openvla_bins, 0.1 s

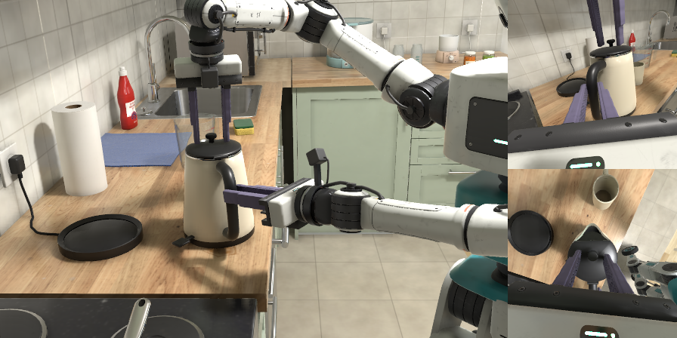R -89 -70 1149, 1 87 48, 99 -9 14, 50. L -35 48 1057, -74 -7 67, 65 -29 70, 23. Camera 572, -4 -93 -36

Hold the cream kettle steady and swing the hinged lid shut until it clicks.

128 128 128 128 128 128 102 129 128 128 128 127 128 125
